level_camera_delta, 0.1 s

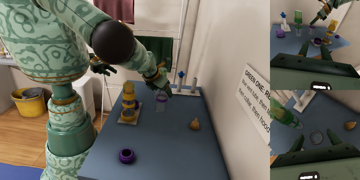R 136 388 698, 46 80 38, 63 0 -77, 78. L -124 379 886, 75 16 -65, -65 0 -76, 40. Base. Camera 502, 1 48 88, 100 -2 0

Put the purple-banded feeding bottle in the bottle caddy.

R500529499 L500500500 B500500500
